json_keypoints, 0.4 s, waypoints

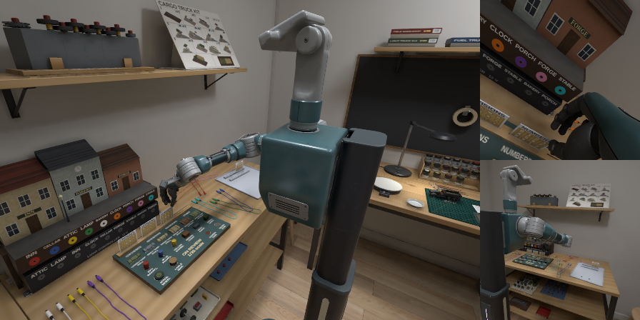R 567 21 109, 8 -2 -100, 99 -7 8, 13, tips 15 33 125, 24 60 126, 7 61 125, -10 40 66, -22 39 59. Base. Camera -114 581 680, 48 -78 -40, -85 -53 2
{"arm": {"points": [557.6, 23.6, 228.3, 550.4, 22.4, 107.4, 583.4, 20.2, 110.0], "thumb": [15.1, 32.6, 124.6], "index": [24.1, 60.5, 125.8], "middle": [6.7, 60.9, 125.4], "ring": [-10.0, 40.4, 65.7], "little": [-21.7, 39.0, 59.5]}, "base": [0.0, 0.0, 0.000]}

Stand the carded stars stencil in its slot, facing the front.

{"arm": {"points": [567.1, -125.2, 234.6, 557.3, -125.7, 113.9, 589.7, -128.6, 115.6], "thumb": [15.2, 32.9, 124.6], "index": [24.1, 60.6, 125.8], "middle": [6.7, 61.0, 125.4], "little": [-21.3, 39.4, 59.3]}, "base": [0.1, -0.2, 0.000]}
